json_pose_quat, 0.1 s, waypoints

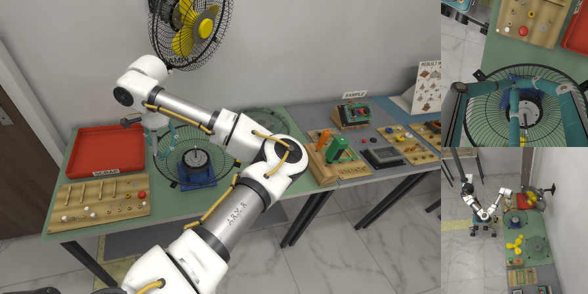R 530 -199 1020, -1 0 -100, 100 -9 -1, 5, tips 0 -10 199, 8 4 200, -7 4 200. Base. Camera 9 -314 1601, 69 -10 -72, -9 -99 6
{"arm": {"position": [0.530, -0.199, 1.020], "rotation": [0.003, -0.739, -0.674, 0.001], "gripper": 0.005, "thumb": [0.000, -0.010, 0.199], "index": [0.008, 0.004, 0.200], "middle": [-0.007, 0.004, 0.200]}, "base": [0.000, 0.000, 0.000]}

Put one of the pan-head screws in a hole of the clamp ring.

{"arm": {"position": [0.563, -0.252, 1.061], "rotation": [0.002, -0.742, -0.670, 0.001], "gripper": 0.000, "thumb": [0.000, -0.007, 0.200], "index": [0.003, 0.002, 0.198], "middle": [-0.003, 0.002, 0.198]}}
